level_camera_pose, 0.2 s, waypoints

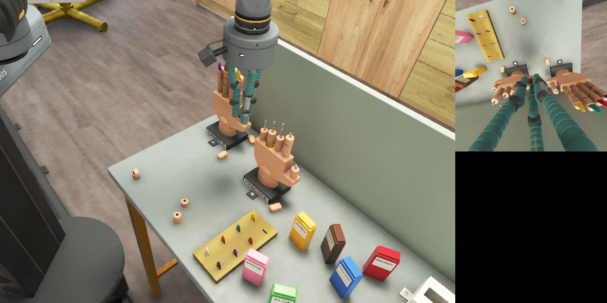R 54 473 587, 0 100 0, -94 -1 34, 16. Base. Camera 682, 3 71 70, 100 -4 0
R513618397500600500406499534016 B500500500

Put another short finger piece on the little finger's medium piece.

R522613396500600500406500534011
